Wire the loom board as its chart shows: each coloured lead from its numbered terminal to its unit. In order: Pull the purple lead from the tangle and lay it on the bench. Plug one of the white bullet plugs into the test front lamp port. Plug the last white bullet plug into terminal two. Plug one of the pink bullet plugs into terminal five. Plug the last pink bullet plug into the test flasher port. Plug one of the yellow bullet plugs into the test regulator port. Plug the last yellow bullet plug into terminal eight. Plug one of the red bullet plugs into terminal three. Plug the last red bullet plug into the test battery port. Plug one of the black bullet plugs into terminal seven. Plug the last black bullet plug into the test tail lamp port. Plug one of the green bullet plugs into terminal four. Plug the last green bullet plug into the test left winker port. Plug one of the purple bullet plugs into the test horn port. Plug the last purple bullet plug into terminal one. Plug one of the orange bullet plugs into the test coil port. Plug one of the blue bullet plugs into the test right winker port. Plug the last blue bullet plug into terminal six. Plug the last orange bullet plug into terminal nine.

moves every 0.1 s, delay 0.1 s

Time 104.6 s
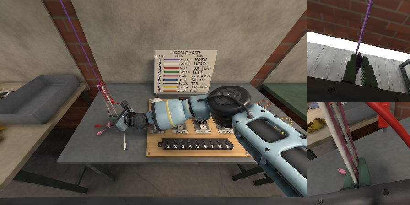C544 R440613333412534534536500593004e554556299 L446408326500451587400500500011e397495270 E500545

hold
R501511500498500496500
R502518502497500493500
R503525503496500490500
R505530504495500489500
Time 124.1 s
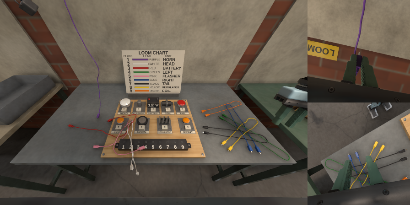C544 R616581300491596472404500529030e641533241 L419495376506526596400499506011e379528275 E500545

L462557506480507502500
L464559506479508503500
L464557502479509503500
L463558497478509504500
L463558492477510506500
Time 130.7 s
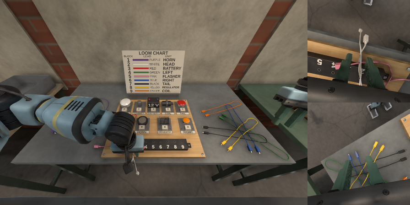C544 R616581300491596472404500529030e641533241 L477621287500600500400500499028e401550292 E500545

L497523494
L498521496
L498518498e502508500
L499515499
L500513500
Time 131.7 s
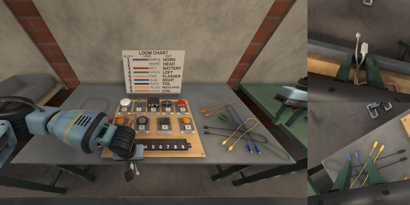C544 R616581300491596472404500529030e641533241 L476635285500600500400500499028e401558292 E500545

hold
hold
hold
hold
hold
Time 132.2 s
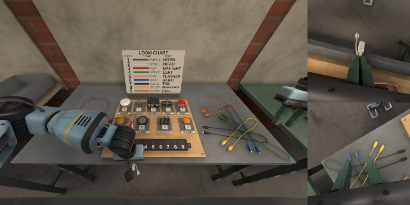C544 R616581300491596472404500529030e641533241 L476635285500600500400500499003e401558292 E500545

hold
hold
hold
hold
L499489501
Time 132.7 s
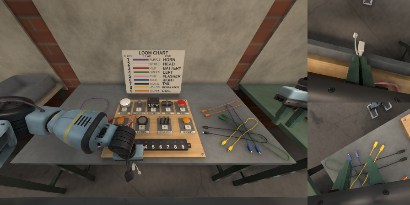C544 R616581300491596472404500529030e641533241 L476635285500600500400500499003e401558292 E500545

L499477503
L499466505
L499459507e496473500
L499456509501500500500e495470499
L499456510502501500500e496472498
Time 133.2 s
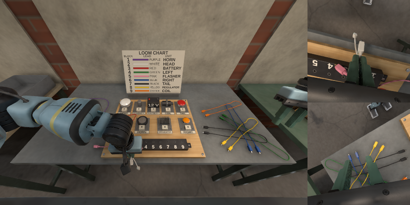C544 R616581300491596472404500529030e641533241 L475620288500600500400500499003e399550291 E500545

L499455514503501501500e497472498
L498452519504501500500e497472496
L498451524506502500500e494471494
L497451526508502500500
L498450528509502500500
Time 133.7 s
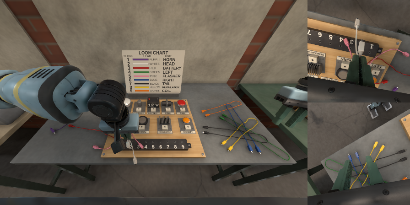C544 R616581300491596472404500529030e641533241 L474595297501600508400500502003e397535289 E500545

L498451529509503500500
L498451529509503500500
L498451529509503500500e500477493
L497450528509503500500e501476492
L497449527510502500500e500478492
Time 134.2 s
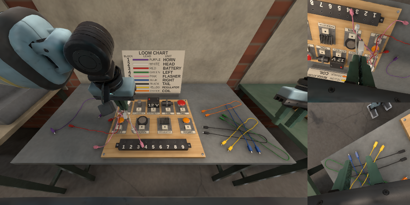C544 R616581300491596472404500529030e641533241 L473568313502597524400500507003e396522286 E500545

L497449524510502499500e502481493
L496447523510503499500e501481492
L495448521510504499500e501483492
L495446520510504499500e501482491
L494446517510503499500e501482490
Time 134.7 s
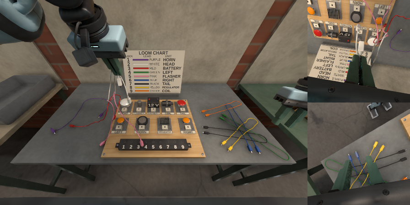C544 R616581300491596472404500529030e641533241 L471540325506591541401500513003e396512282 E500545

L493446514511503499500e501483490
L492444512511504499500e500484490
L491443510511504498500e501484490
L491445509511504498500e501484489
L489447509510504498500
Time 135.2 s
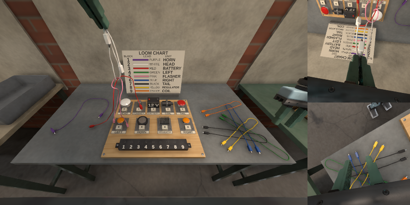C544 R616581300491596472404500529030e641533241 L467510332512582556402500520003e397502276 E500545

L483447507510504498500
L477451505509505498500
L471460502508505498500
L469470500505504499500
L467479498504503499500e485500488
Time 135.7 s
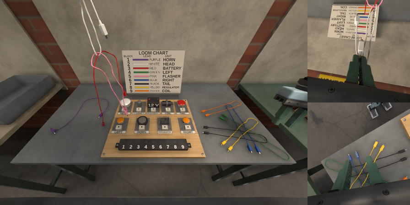C544 R616581300491596472404500529030e641533241 L456486335520572567404500528003e395498271 E500545

L465483497503504499500e482502486
L462489496502504500500
L461492495501503500500
L461494495500503500500
L463495495500503500500
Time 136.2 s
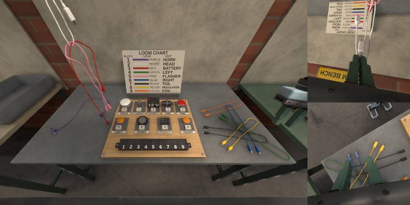C544 R616581300491596472404500529030e641533241 L437478333525569568406500535003e386500265 E500545

L468496495500503500500
L476498496
L487499498500501501500
hold
hold
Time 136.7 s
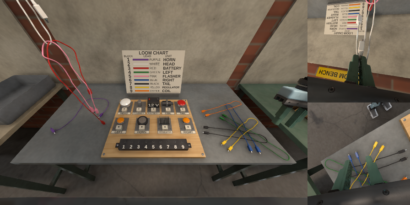C544 R616581300491596472404500529030e641533241 L424477331527570566408500538004e380503261 E500545

hold
hold
hold
hold
L500499500
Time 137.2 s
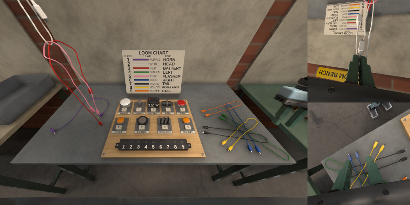C544 R616581300491596472404500529030e641533241 L424477331527570566408500538004e380503261 E500545

hold
hold
hold
hold
hold
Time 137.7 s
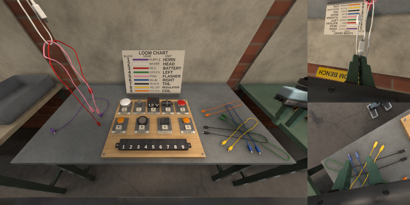C544 R616581300491596472404500529030e641533241 L424477331527570566408500538004e380503261 E500545

hold
hold
hold
hold
hold
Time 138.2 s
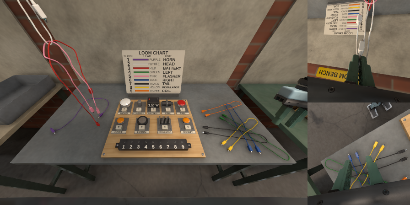C544 R616581300491596472404500529030e641533241 L424477331527570566408500538004e380503261 E500545

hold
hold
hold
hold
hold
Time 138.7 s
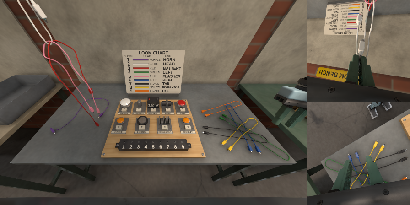C544 R616581300491596472404500529030e641533241 L424477331527570566408500538003e380503261 E500545

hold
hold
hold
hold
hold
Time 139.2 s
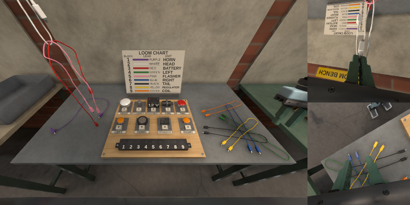C544 R616581300491596472404500529030e641533241 L424477331527570566408500538003e380503261 E500545

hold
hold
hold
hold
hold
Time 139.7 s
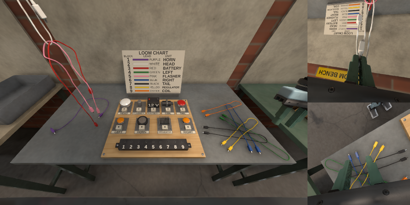C544 R616581300491596472404500529030e641533241 L424477331527570566408500538003e380503261 E500545

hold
L501505490e492503493
L502510479e485508487
L501514469e481512484
L502520466e480515484
L503528479499500500500e482518488
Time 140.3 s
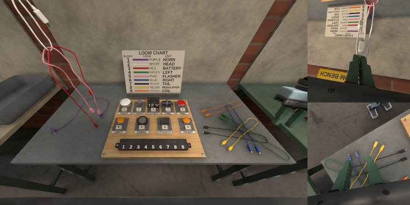C544 R616581300491596472404500529030e641533241 L425480323527569567407499538003e375505257 E500545

L502535498498500500500e486520494
L501539517497499500500e491519501
L500537529e495516505
L498537533498498501500
L496537533498498501500
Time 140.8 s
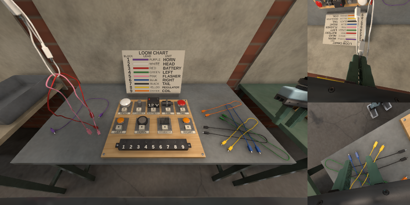C544 R616581300491596472404500529030e641533241 L425498324526571565407500537004e369515255 E500545

L494536532498498501500
L492537531498497501500
L488538530498496501500
L484537528497496501500
L480536527496496501500e499509503
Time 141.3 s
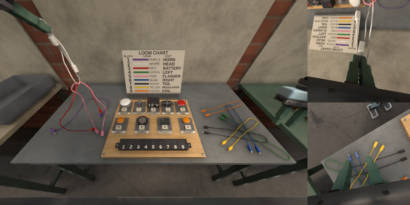C544 R616581300491596472404500529030e641533241 L422518341521574563405500532004e368523259 E500545

L478536525496496501500
L476536523496495502500
L475538522495494502500
L475539519495494501500
L474540514495494501500
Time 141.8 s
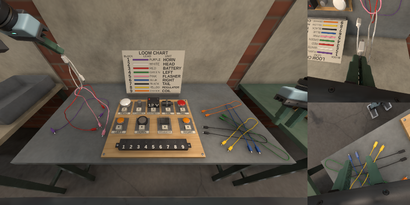C544 R616581300491596472404500529030e641533241 L410538355514580558403500524004e368529262 E500545

L473540508495494501500
L472541502495494501500
L472542497495494501500e492510490
L474541492495493501500
L475540488495493501500
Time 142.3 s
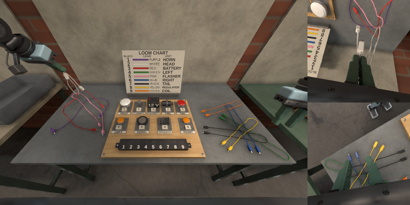C544 R616581300491596472404500529030e641533241 L396560358507585552401500513003e366536260 E500545

L476541485494494501500
L479542482494494500500
L482542479493495500500
L487542476492496500500
L491542473491497500500
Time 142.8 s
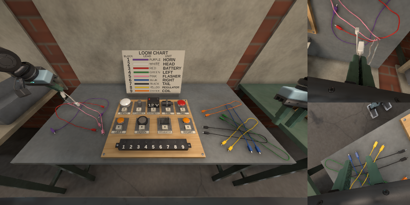C544 R616581300491596472404500529030e641533241 L384582350501590543400500502003e361542253 E500545

L496541470490499500500
L499539467489499500500e495505488
L501538466489500500500e495503487
L502538466490500499500
L502539466490500499500
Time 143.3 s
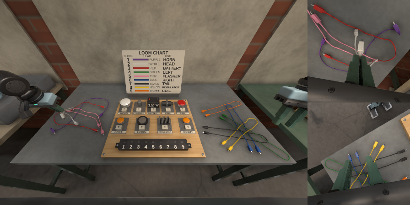C544 R616581300491596472404500529030e641533241 L381604334499597526400500499003e358546245 E500545

L502538468490500500500
L501534475493500500500
L501530481495500500500
L501527486497500500500
L500525489
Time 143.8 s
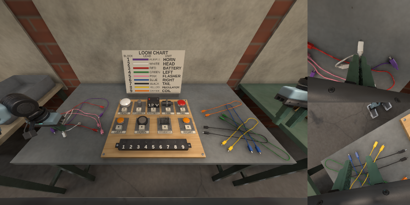C544 R616581300491596472404500529030e641533241 L382623319500599512400500500003e357549241 E500545

L500522492499500500500
L500519493499500500525
L500512496
hold
hold
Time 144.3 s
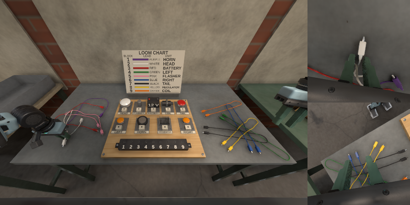C544 R616581300491596472404500529030e641533241 L382634314500600510400500500024e357552241 E500545

L500497501
L500489501
L500478500
L500466500
L500458500
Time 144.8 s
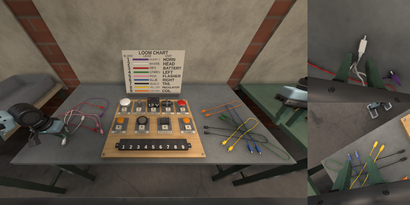C544 R616581300491596472404500529030e641533241 L382629314500600510400500499028e356551239 E500545

L500456500
L500458500e498488495
L501464500e499490497
L501473500
L500487500
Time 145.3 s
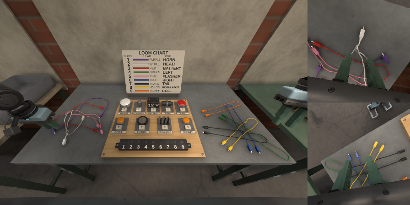C544 R616581300491596472404500529030e641533241 L382607315500599510400500500028e355546236 E500545

hold
hold
hold
hold
hold
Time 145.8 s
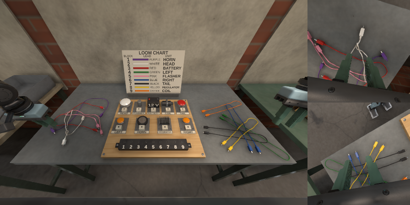C544 R616581300491596472404500529030e641533241 L382604315500600510400500500028e355545236 E500545

hold
hold
hold
hold
hold
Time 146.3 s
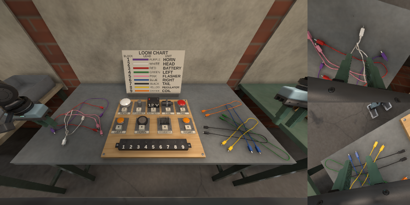C544 R616581300491596472404500529030e641533241 L382604315500600510400500500028e355545236 E500545

hold
hold
hold
hold
hold
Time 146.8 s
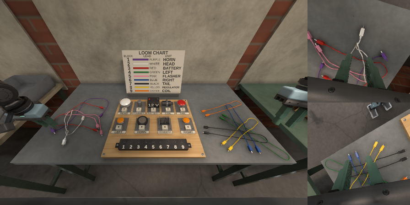C544 R616581300491596472404500529030e641533241 L382604315500600510400500500028e355545236 E500545

hold
hold
L501501500499505500500
L501502501496511500500
L501503502493518501500
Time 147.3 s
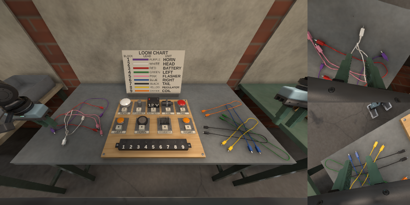C544 R616581300491596472404500529030e641533241 L382604315500600509400500502028e355546237 E500545

L502503504492523501500
L502504504491526502500
L501504503491527504500
L501504503491527505500
L501504504492527505500
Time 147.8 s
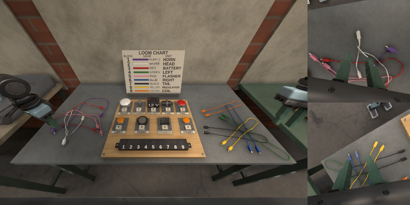C544 R616581300492596472404500529030e641533241 L383606316498600495410500543028e358546246 E500545

L500504504493527506500
L500503504493528507500
L499503505494527508500e508497516
L499504506495527509500e507497513
L500503507496528509500e506498511
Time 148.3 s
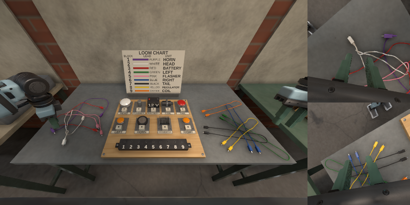C544 R616581300491596472404500529030e641533241 L383608318481597486442500582028e362546255 E500545

L500504507496528509500e505499509
L499502507497527510500
L499503507498527510500
L500503508499527510500
L500503509500527510500
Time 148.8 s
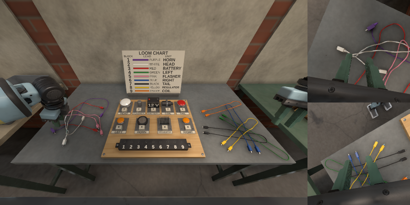C544 R616581300491596472404500529030e641533241 L382610322459591496490500600028e365546260 E500545

L501503509502527510500
L501503509503527509500
L501502510503527509500
L502502510504527509500e494499489
L503502510505527508500e492499485
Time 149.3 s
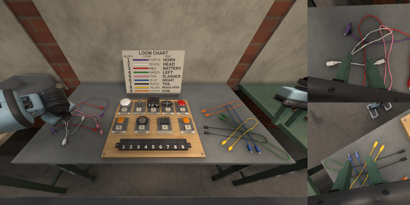C544 R616581300491596472404500529030e641533241 L383611328448582523540500592028e363547257 E500545

L503502511506528508500e491502482
L503503510507528508500e491504480
L504505509508528507500
L505510509508528506500
L505515509508527505500
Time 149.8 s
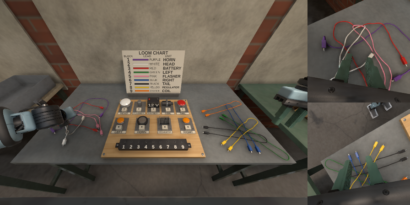C544 R616581300491596472404500529030e641533241 L385612333457570557580500560028e359548248 E500545

L506520508509526503500
L505522506509524502500
L504519503506519502500
L502514502504513501500
L501507501
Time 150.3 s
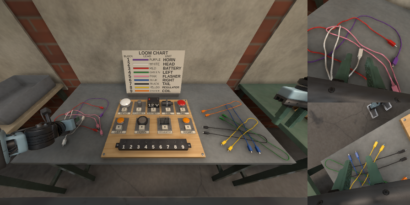C544 R616581300491596472404500529030e641533241 L388622337484559579598501519028e356552239 E500545

L500503500
hold
L500500501500500500500
L500500502
L499503509499499500500
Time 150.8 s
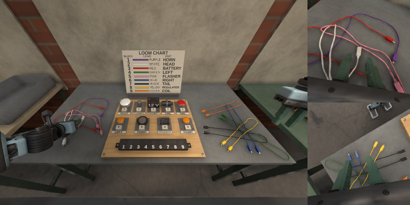C544 R616581300491596472404500529030e641533241 L388624337488557581599500514028e356552238 E500545

L498507517497499499500
L497511525496498499500
L496514527495498499500e511500530
L498517520
L498517510498499500500
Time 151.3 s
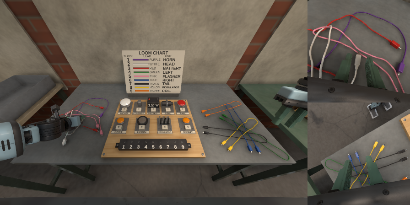C544 R616581300492596472404500529030e641533241 L387629348487562577599500516028e359553248 E500545

L499514503
L499507501
hold
hold
L500500500500500500472
L500500500
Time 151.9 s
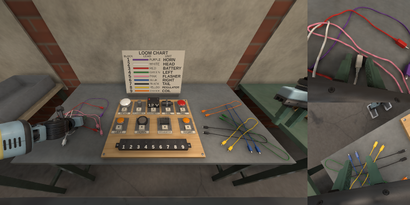C544 R616581300491596472404500529030e641533241 L386634349487563576599500517028e362555253 E500545

hold
hold
hold
hold
L500491499499498499500
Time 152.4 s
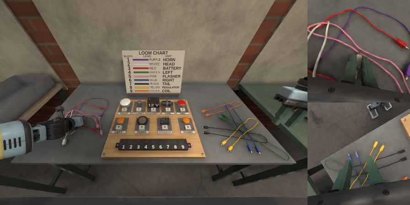C544 R616581300491596472404500529030e641533241 L386634349487563576599500517011e362555253 E500545

L499480498497495499500
L497465497494491499500
L496454496491487498500
L496445495489483496500
L496443494488481495500e502475504
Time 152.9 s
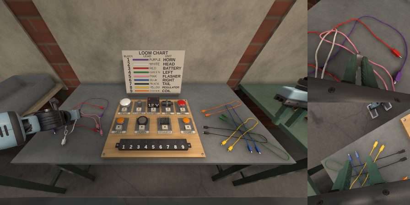C544 R616581300491596472404500529030e641533241 L385620348479569569596500529011e360548251 E500545

L496450494488478493500e506476511
L497459496488476492500
L497472497488475492500
L498481498490474492500
L498488500492473492500
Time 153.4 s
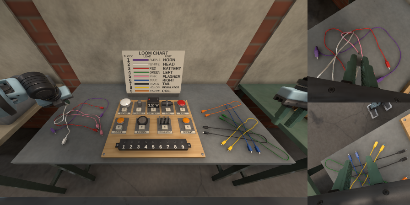C544 R616582300491596472404500529030e641533242 L383597345466585541576499565011e363538257 E500545

L498493501493474491500
L499495501494474490500
L499495501495474490500e512495516
L499495501496474490500e512496516
L500495502497473489500e510498512
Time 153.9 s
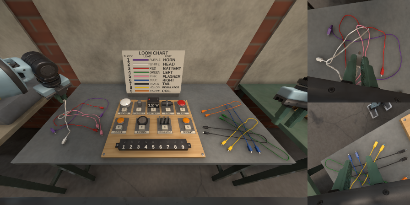C544 R616581300492596472404500529030e641533241 L383592345468594513537500593011e370534267 E500545

L501495502498474489500e508499509
L500496502499474489500e506500507
L500495503500474489500e504502504
L501494504502474489500e502501503
L501494505503474489500e500502500
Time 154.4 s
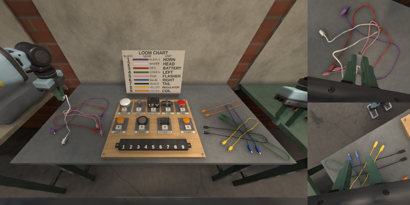C544 R616581300491596472404500529030e641533241 L383589347486599498488500599011e374534271 E500545

L500494505504474489500e498501499
L500494505505474490500
L500494506506474490500
L500492506507474490500
L499487506508474490500
